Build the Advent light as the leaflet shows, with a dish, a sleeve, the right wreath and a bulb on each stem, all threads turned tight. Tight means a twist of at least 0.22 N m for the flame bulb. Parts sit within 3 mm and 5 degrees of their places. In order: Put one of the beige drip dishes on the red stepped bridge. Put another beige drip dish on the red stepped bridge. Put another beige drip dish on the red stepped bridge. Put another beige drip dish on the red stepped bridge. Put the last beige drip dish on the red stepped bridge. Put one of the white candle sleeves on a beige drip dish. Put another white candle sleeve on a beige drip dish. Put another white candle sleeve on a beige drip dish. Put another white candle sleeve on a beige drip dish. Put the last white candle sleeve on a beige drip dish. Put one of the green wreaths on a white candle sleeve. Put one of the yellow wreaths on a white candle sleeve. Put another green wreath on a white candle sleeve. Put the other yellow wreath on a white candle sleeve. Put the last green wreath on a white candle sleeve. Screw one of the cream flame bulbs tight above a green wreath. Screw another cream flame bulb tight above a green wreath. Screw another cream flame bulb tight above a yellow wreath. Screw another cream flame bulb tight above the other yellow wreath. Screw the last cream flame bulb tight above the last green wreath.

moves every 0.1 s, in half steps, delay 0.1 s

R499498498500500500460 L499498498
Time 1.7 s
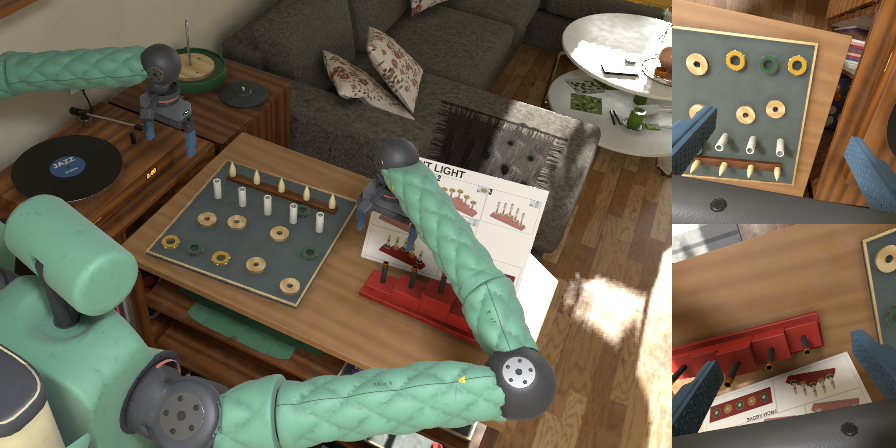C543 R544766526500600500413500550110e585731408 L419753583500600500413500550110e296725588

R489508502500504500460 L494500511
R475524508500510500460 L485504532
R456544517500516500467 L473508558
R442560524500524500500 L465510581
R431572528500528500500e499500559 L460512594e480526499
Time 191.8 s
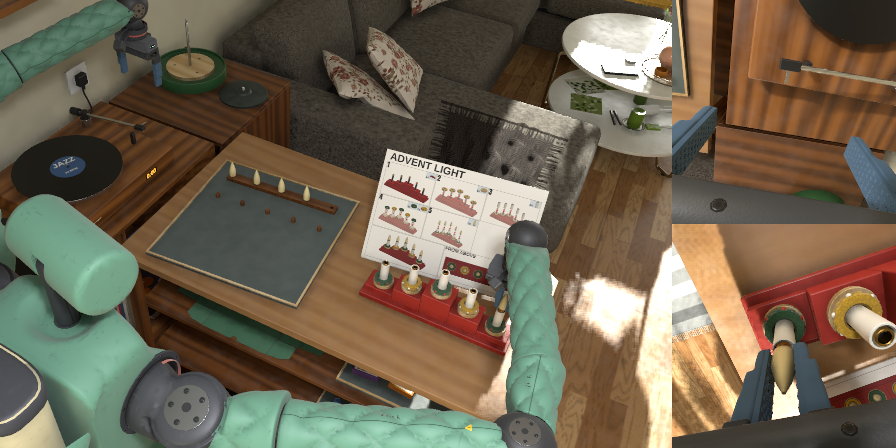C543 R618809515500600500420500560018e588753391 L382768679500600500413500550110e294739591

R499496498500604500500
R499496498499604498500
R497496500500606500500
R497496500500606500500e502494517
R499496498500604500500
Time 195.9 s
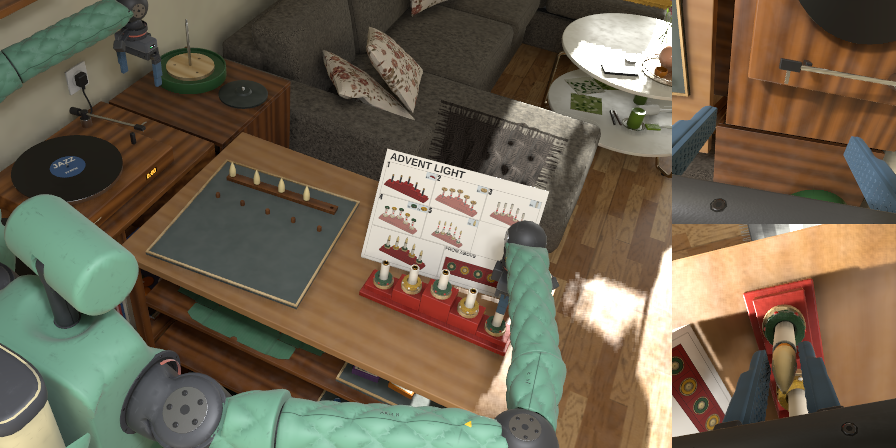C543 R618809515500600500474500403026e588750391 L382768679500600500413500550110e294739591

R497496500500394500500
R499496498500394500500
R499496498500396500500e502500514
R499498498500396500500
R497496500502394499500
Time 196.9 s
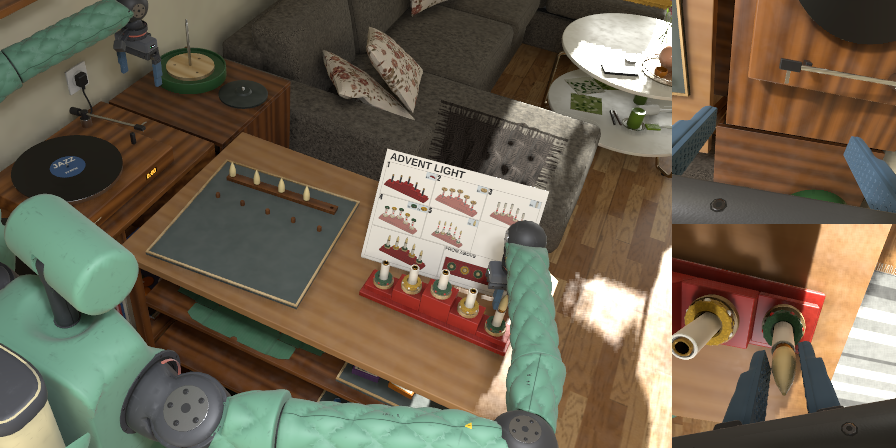C543 R618809515500600500600500507026e588752391 L382768679500600500413500550110e294739591

R499496498500396500500
R499498498500394500500e502500514
R499496498500394500500
R497494500500396500500
R497498500500398500500e502498517
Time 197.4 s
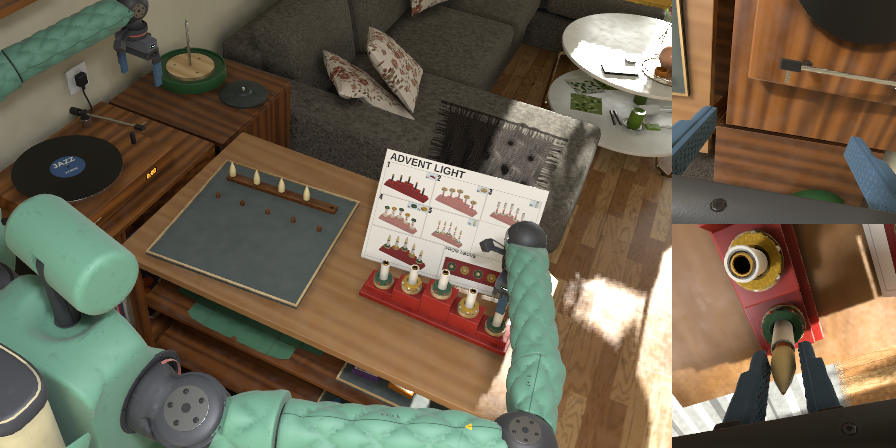C543 R618809515500600500538500593026e588752391 L382768679500600500413500550110e294739591

R499496498500396500500
R499494498500396500500
R497498497500394500500
R499498498500396500500e503500519
R497496500500396500500
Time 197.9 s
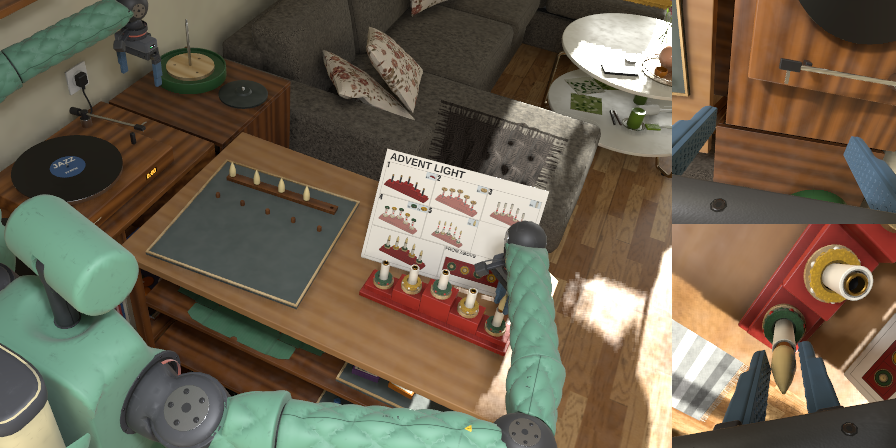C543 R618809515500600500444500583026e588753391 L382768679500600500413500550110e294739591

R497494500500418500500
R499496498500460500500
R499498498
hold
R497496497500500500483
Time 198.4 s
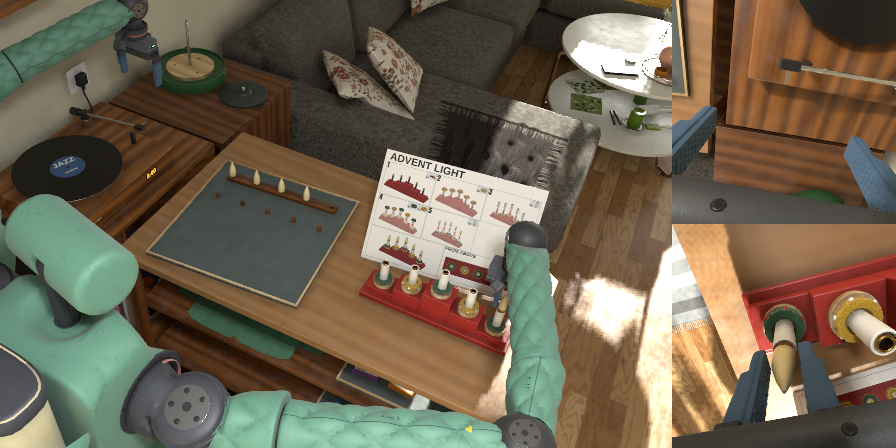C543 R618809515500600500412500548026e588753391 L382768679500600500413500550110e294739591

hold
R497496500
hold
hold
hold
R499498498500524500500
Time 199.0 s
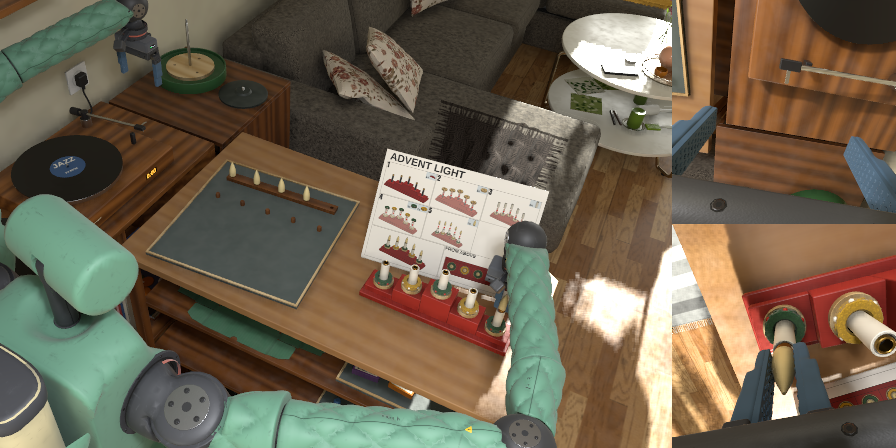C543 R618809515500600500412500548018e588753391 L382768679500600500413500550110e294739591

R499498498500566500500e502492517
R499498498500596500500
R497498500500604500500
R499498498500606500500e502496517
R499498498500604500500
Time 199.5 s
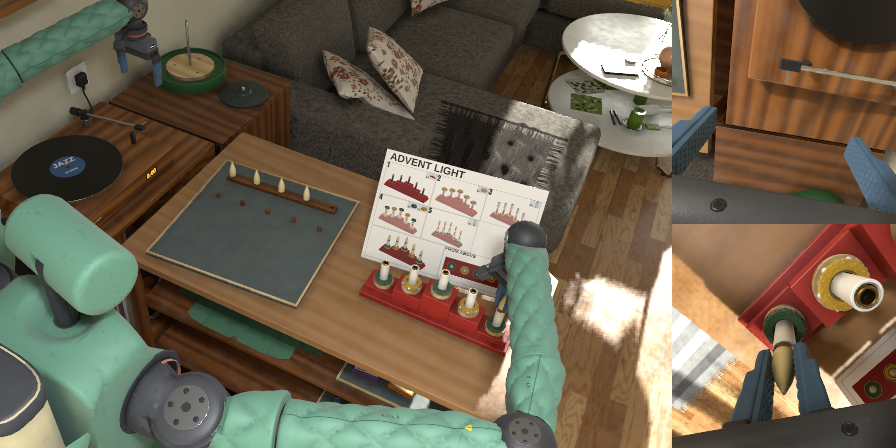C543 R618809515500600500466500594018e588752391 L382768679500600500413500550110e294739591

R499498498500606500500
R499498498502604499500e502496514
R499498498502606499500
R499498498500606500500
R499498498500604500500e502496517
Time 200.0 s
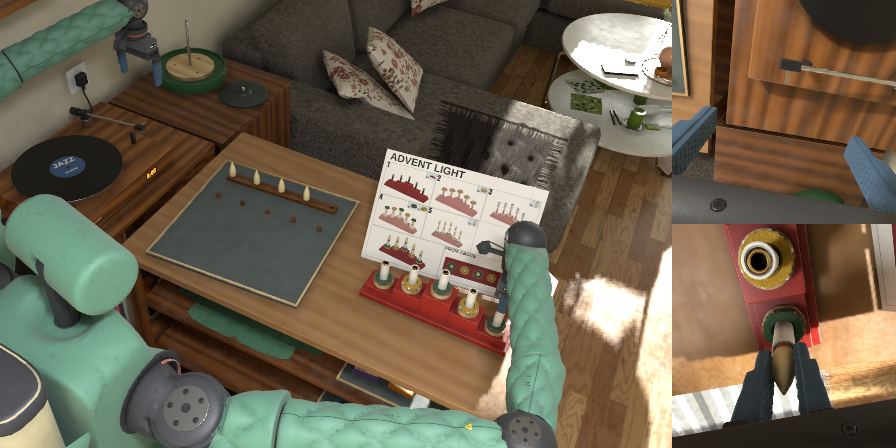C543 R618809515500600500561500579018e588752391 L382768679500600500413500550110e294739591

R499498498500606500500
R499498498500604500500
R499498498500606500500e502492517
R499498498500604500500
R499498498499606498500
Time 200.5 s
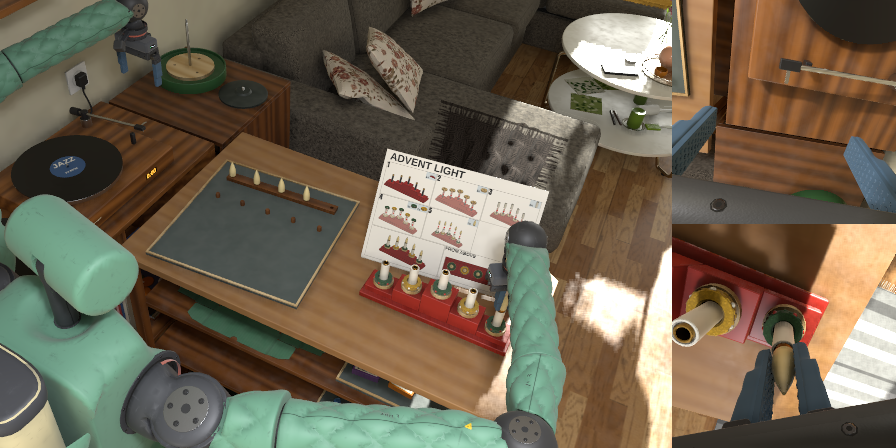C543 R618809515500600500600500502018e588751391 L382768679500600500413500550110e294739591

R499498498499606498500
R499498498500606500500e502494517
R499498498500604500500
R499498498499606498500
R499498498500606500500
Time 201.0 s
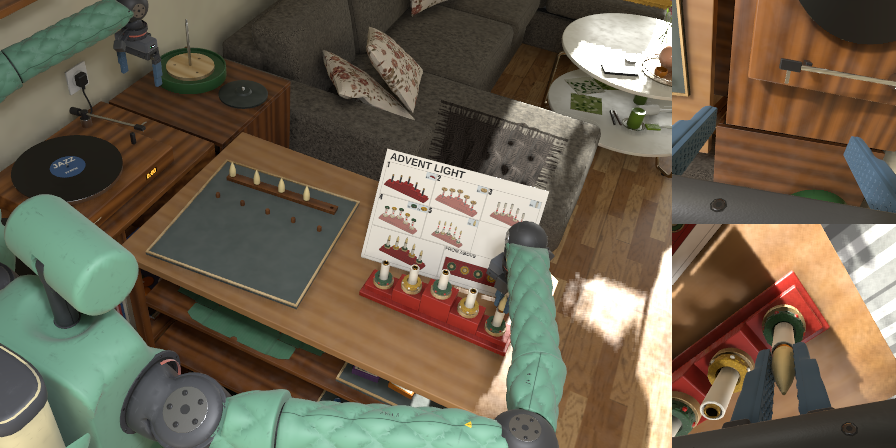C543 R618809515500600500547500412018e588751391 L382768679500600500413500550110e294739591

R497498500500606500500e502494517
R497498500499604498500
R497498500500606500500
R497498500500604500500e502496517
R497498500500606500500
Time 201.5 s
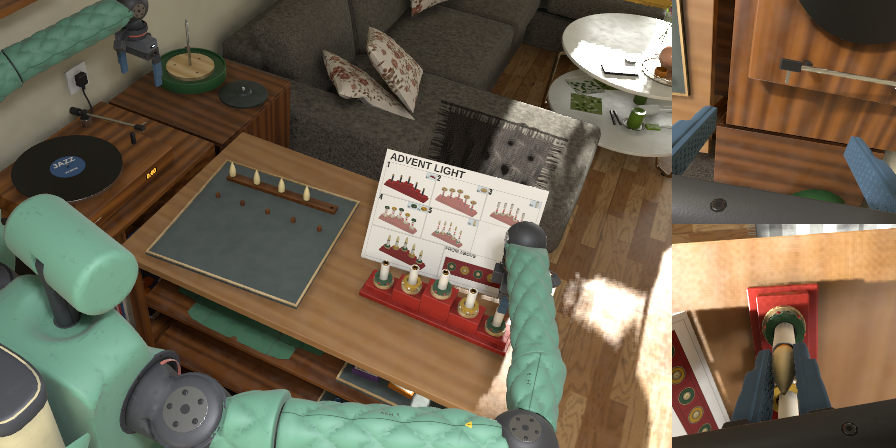C543 R618809515500600500451500413018e588750391 L382768679500600500413500550110e294739591

R497498500500606500500e500490516
R497498500500604500500
R497498500500580500500
R497498500500538500500
hold
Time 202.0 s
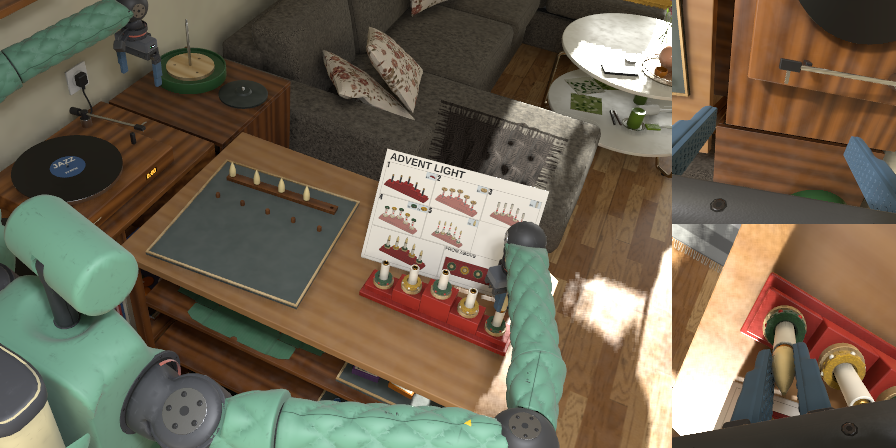C543 R618809515500600500402500480018e588749391 L382768679500600500413500550110e294739591

hold
R497496500500500500510
R497496500500500500508
hold
hold
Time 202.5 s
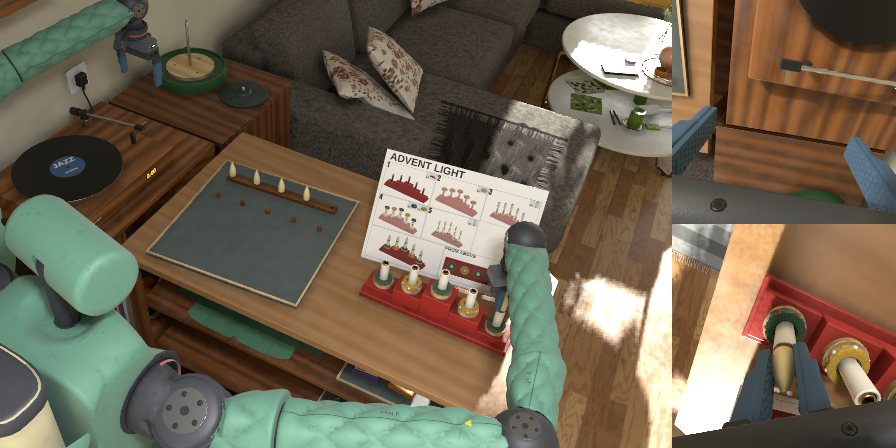C543 R618809515500600500402500482026e588749391 L382768679500600500413500550110e294739591

R499496498500490500500
R499496498500454500500
R499498498500416500500e503500519
R499498498500396500500
R499496498500392500500
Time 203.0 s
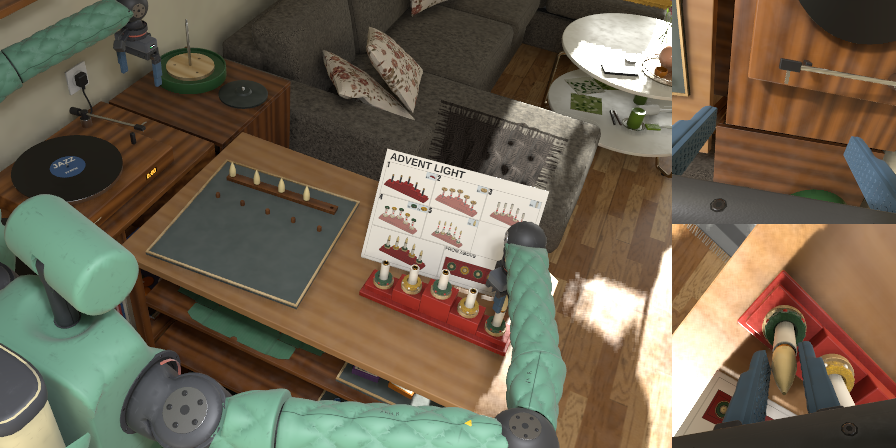C543 R618810515500600500424500435026e588750391 L382768679500600500413500550110e294739591

R497496497500394500500e502496517
R499496498500394500500
R497494500500394500500
R497498500500394500500
R499496498500394500500e502500514
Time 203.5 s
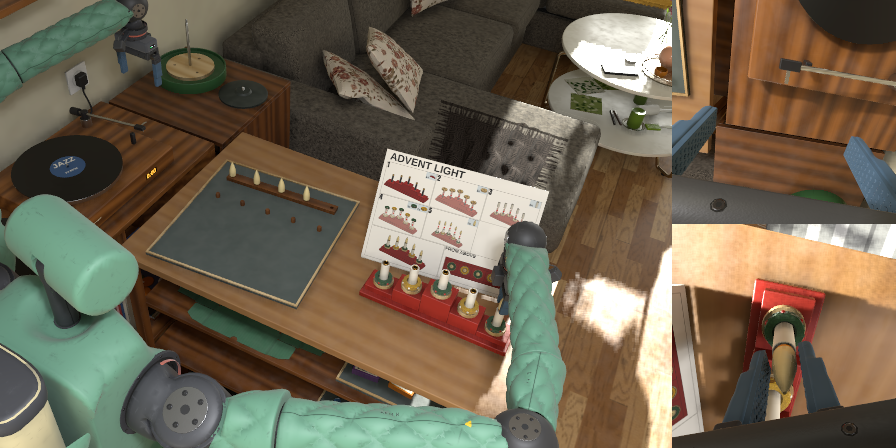C543 R617809515500600500515500401026e588751391 L382768679500600500413500550110e294739591

R499498498500394500500
R499496498500394500500
R499498498500396500500e502500514
R499494498500394500500
R497494500500396500500
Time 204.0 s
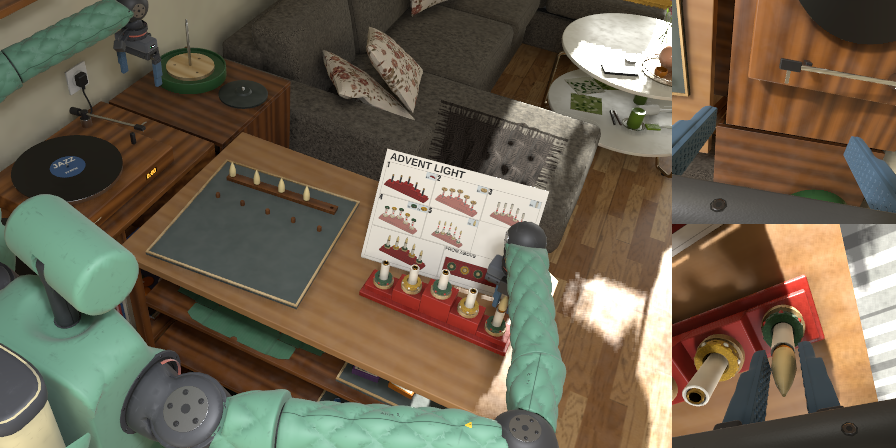C543 R618809515500600499592500460026e588751391 L382768679500600500413500550110e294739591

R499496498501394502500e502500514
R499498498501394502500
R499496498502394499500
R499498498502400499500e502500514
R497496500500440500500
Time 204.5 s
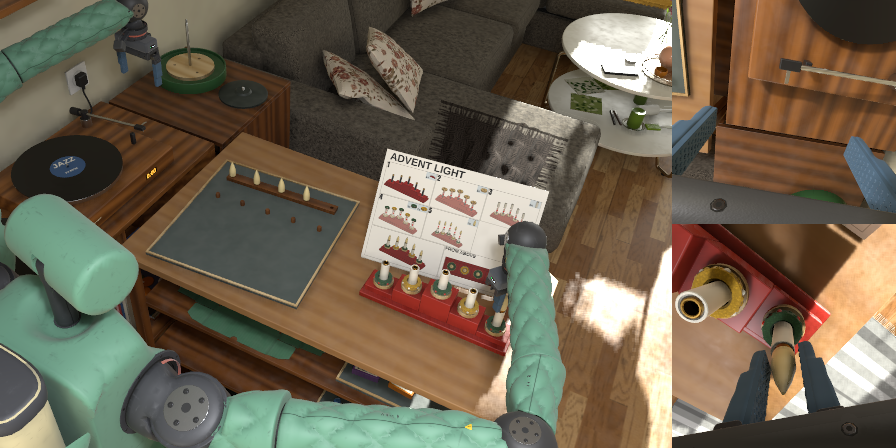C543 R618810515500600500584500555026e588752391 L382768679500600500413500550110e294739591

R497496500500480500500
hold
R497496497500500500483
hold
R499496498
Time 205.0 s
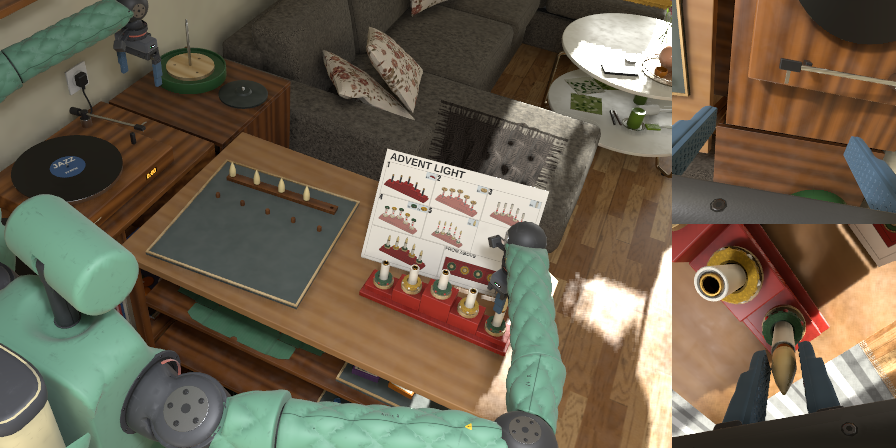C543 R618809515500600500578500562018e588752391 L382768679500600500413500550110e294739591

hold
R499498498500508500500
R499498498500546500500
R499498498500586500500
R499498498500604500500e502494517
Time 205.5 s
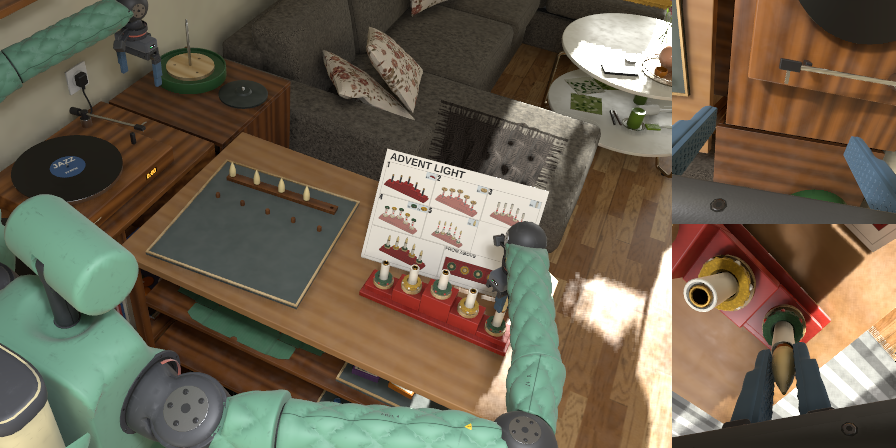C543 R618809515500600500594500533018e588752391 L382768679500600500413500550110e294739591

R499498498500606500500
R499498498499606498500
R499498498500606500500
R499498498500608500500e502494517
R499498498500608500500
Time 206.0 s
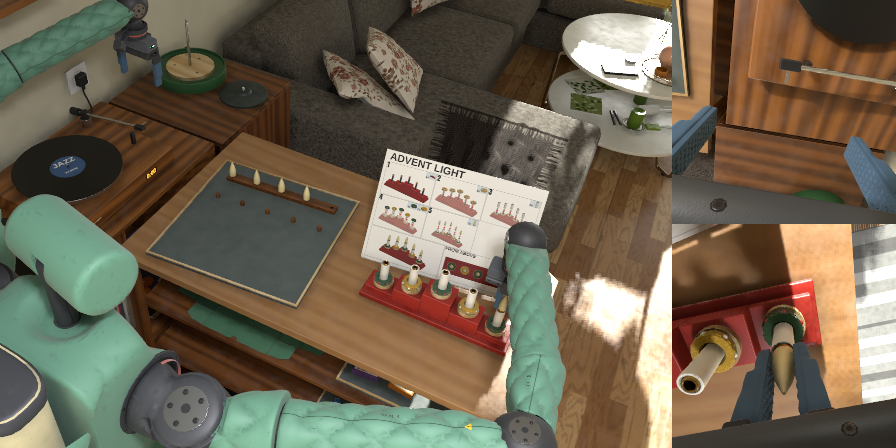C543 R618809515500600500584500446018e588752391 L382768679500600500413500550110e294739591

R499498498500606500500
R499498498500602500500e502494517
R497498500500580500500
R497498500500554500500
R497498500500542500500
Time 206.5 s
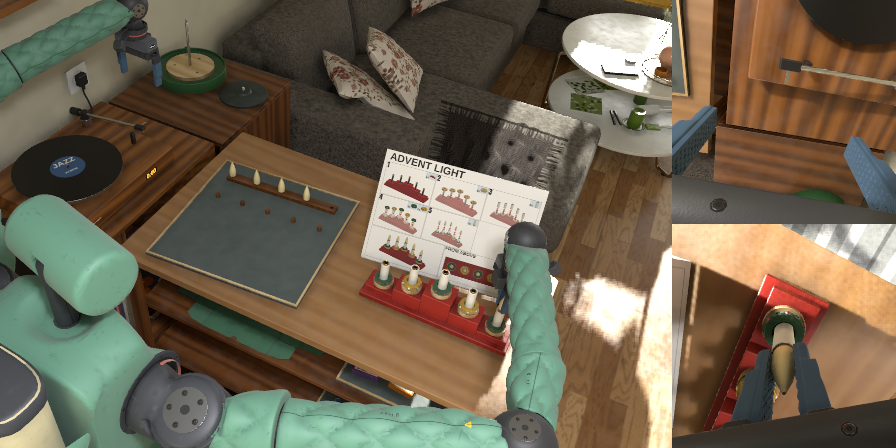C543 R618810515500600500510500400018e588750391 L382768679500600500413500550110e294739591

R497496500500540500500
R499496498500538500500
R497496500500540500500
R497496500500542500500e502492517
R497496500500538500500
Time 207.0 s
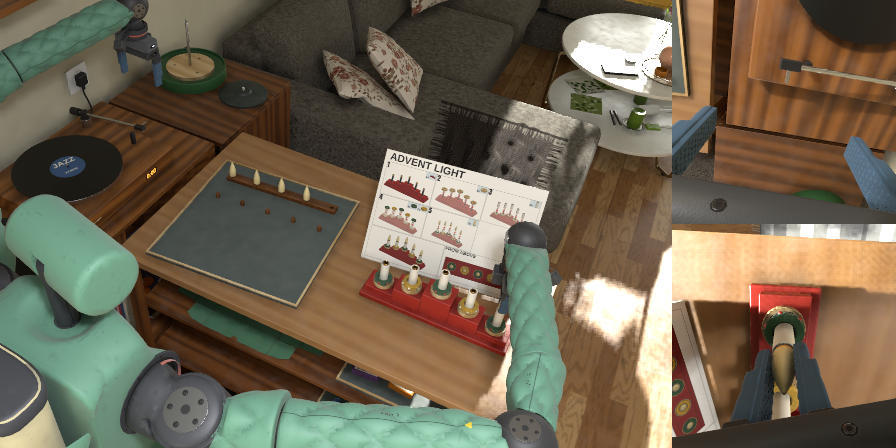C543 R618810515500600500476500403018e588751391 L382768679500600500413500550110e294739591

R497496500500524500500
hold
hold
R499496498500502500518
hold
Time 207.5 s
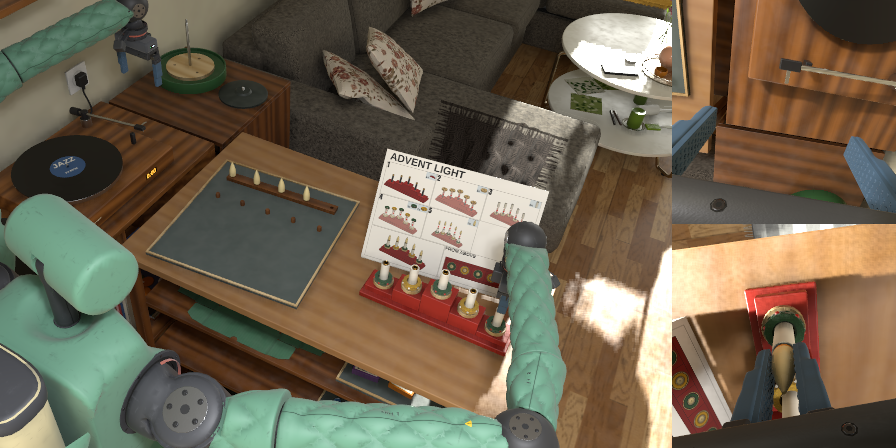C543 R618810515500600500464500407018e588750391 L382768679500600500413500550110e294739591

hold
hold
R499494498500500500500
R499476498500494500500
R496452501500488500500
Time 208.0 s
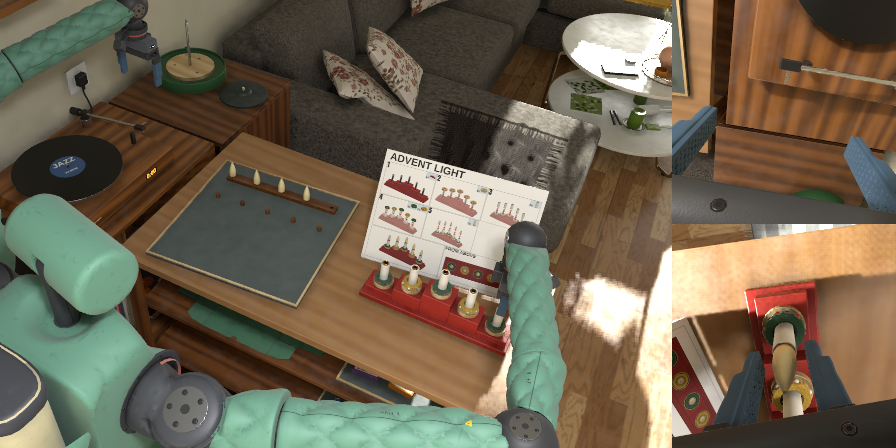C543 R618808515500600500465500406036e588750391 L382768679500600500413500550110e294739591

R485430508500482500500
R472418519500476500500
R446440539500472500500e500470543
R425472554500470500500e502472560
R415494561500470500500e503482567
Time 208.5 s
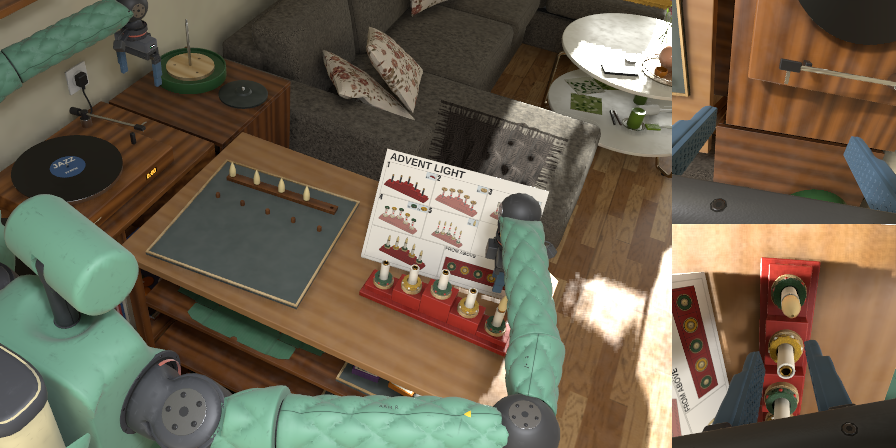C543 R609793521500600500484500401036e588745395 L382768679500600500413500550110e294739591

R416504562500472500500e502488570
R412508563500472500500e501488574
R415508561500472500500e499488575
R415508561501470502500e498490576
R414508562501472502500e495486579
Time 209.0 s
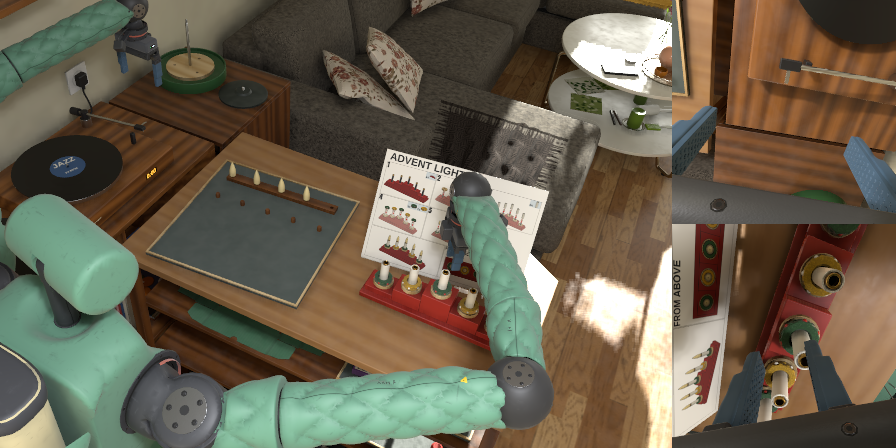C543 R586795539500600499512499401036e588741410 L382768679500600500413500550110e294739591

R414510562500472500500
R414508562500470500500
R415508561501470502500
R415508561503472500500
R418508561502472499500e481492591
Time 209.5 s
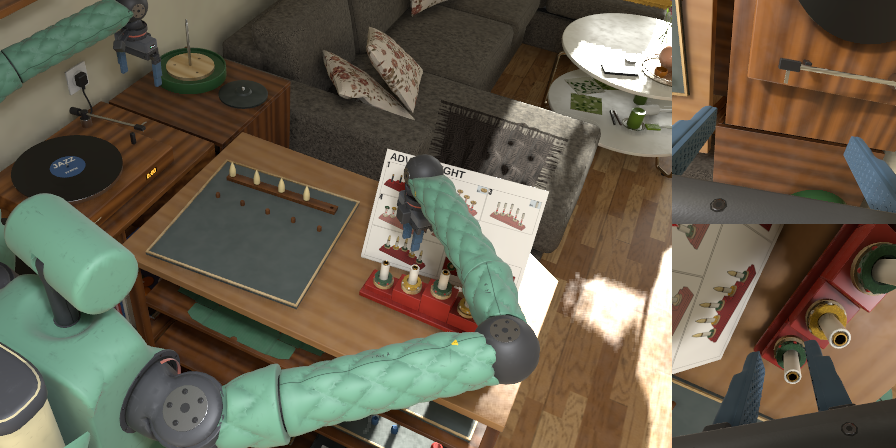C543 R560799558500600500541500409036e585738433 L382768679500600500413500550110e294739591

R418506561500472500500e477492595
R415508561501472502500e475498593
R414510562501470502500
R419508560500470500500
R419510563500472500500
